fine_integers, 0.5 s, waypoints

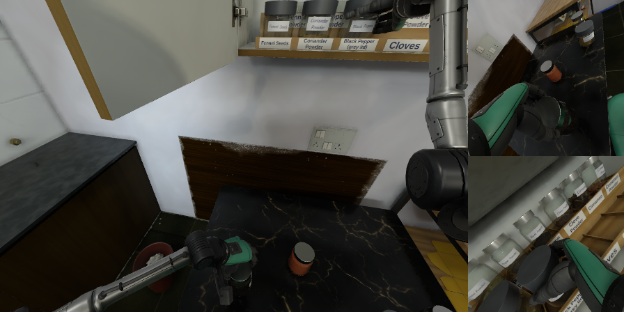R 725 -360 1491, 86 44 -25, 46 -89 0, 93, tips 14 -11 123, 21 97 125, 4 99 126, -13 99 122, -28 92 108. L 334 -19 858, 0 0 -100, -47 88 0, 66, tips 15 -5 126, 21 -86 126, 4 -87 125, -13 -81 122, -27 -83 109. Base. Head 0 36. Camera 94 0 1469, 81 0 -59, 0 -100 0
72509,-36014,149079,-22202,-5422,-17144,9343,1445,-1065,12339,2059,9706,12534,362,9851,12555,-1306,9864,12150,-2764,9181,10832,33368,-1928,85826,-7601,30467,68,6608,1542,-546,12568,2091,-8648,12565,382,-8660,12543,-1260,-8119,12184,-2738,-8256,10884,0,0,0,-9,6197

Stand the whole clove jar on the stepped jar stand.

66192,-38043,150203,-22271,-5500,-17151,9600,1468,-1227,12374,2155,10591,12435,363,10633,12553,-1208,10724,12156,-2865,10487,10251,40267,-3972,97172,-2544,31368,9,5143,1727,-4558,11888,2001,-6115,12247,473,-6937,12223,-1259,-8069,12180,-2742,-8251,10884,-9,4,0,-7,6191
